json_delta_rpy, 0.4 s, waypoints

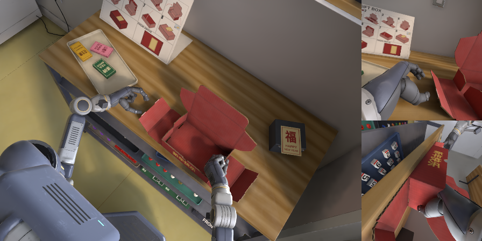R 539 -111 864, 92 -2 -40, 2 100 -1, 0, tips 13 40 125, 20 52 126, 6 52 124, -10 43 56, -22 41 51. L 505 275 867, 39 -70 -60, -92 -31 -23, 43, tips 15 -18 124, 24 -76 125, 7 -76 125, -10 -40 66, -21 -39 60. Base. Camera 121 -151 1889, 38 23 -89, 65 -76 8

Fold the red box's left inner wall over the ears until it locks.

{"right": {"position": {"x": 2.2, "y": -1.6, "z": -7.2}, "rotation": {"roll": -0.6, "pitch": -2.3, "yaw": 0.4}, "thumb": {"thumb_x": 4.2, "thumb_y": 26.7, "thumb_z": -11.5}, "index": {"index_x": -0.6, "index_y": -14.8, "index_z": -6.4}, "middle": {"middle_x": -1.0, "middle_y": -9.5, "middle_z": -5.1}, "ring": {"ring_x": -0.4, "ring_y": -0.5, "ring_z": -0.2}, "little": {"little_x": 0.4, "little_y": 0.0, "little_z": -0.1}}, "left": {"position": {"x": 2.0, "y": -5.4, "z": -26.0}, "rotation": {"roll": -1.4, "pitch": 4.1, "yaw": 4.5}, "thumb": {"thumb_x": 0.1, "thumb_y": 0.1, "thumb_z": -0.2}, "index": {"index_x": -0.1, "index_y": 0.8, "index_z": 0.0}, "middle": {"middle_x": 0.0, "middle_y": -0.1, "middle_z": 0.0}, "ring": {"ring_x": -0.1, "ring_y": 0.2, "ring_z": -0.3}, "little": {"little_x": 0.2, "little_y": 0.1, "little_z": 0.0}}, "base": {"forward": -0.1, "left": -0.1, "turn_left": 0.0}}
